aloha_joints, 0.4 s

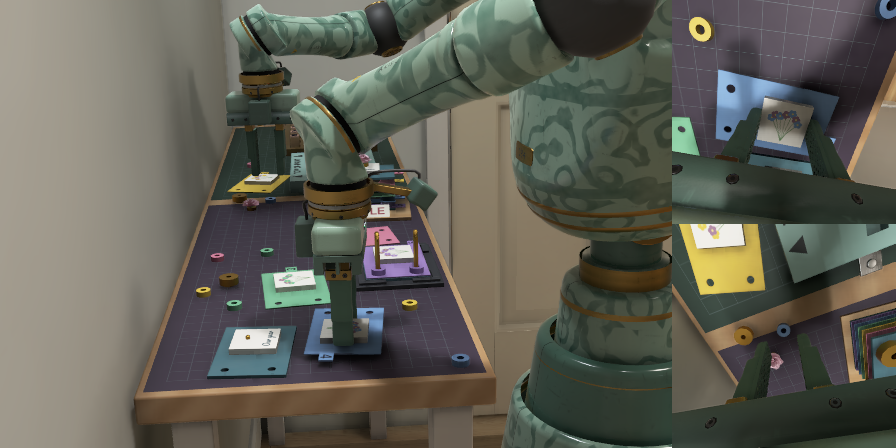R joints 52 47 -51 101 102 -119 7, 474 -283 58, -1 0 -100, -97 26 1, 30. L joints 88 52 -109 103 99 -77 63, 450 272 21, 0 0 -100, 24 97 0, 48. Torso joints 319. Base. Camera 589 1147 406, -15 -94 -30, -98 17 -5
[1.541, 0.907, -1.905, 1.806, 1.731, -1.352, 1.099, 0.43, 0.905, 0.821, -0.890, 1.755, 1.787, -2.085, 0.123, 0.27, 0.319, 0.000, 0.000, 0.000]

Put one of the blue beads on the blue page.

[1.668, 0.921, -1.898, 1.955, 1.839, -1.476, 0.775, 0.39, 0.907, 0.822, -0.891, 1.757, 1.789, -2.088, 0.126, 0.27, 0.319, 0.000, 0.000, 0.000]
